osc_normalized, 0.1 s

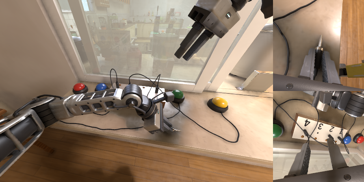R 398 -163 278, 12 39 -91, -38 87 32, 34. L 302 -143 25, -14 -68 -72, -97 24 -3, 14. Base. Head -3 40. Camera 125 -5 371, 76 -4 -64, -5 -100 0

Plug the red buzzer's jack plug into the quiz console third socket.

[0.000, 0.000, 0.000, 0.000, 0.000, 0.000, 0.39, 0.026, 0.038, 0.077, 0.040, -0.100, -0.089, 0.99, 0.000, 0.000, 0.000, 0.000, 0.000]
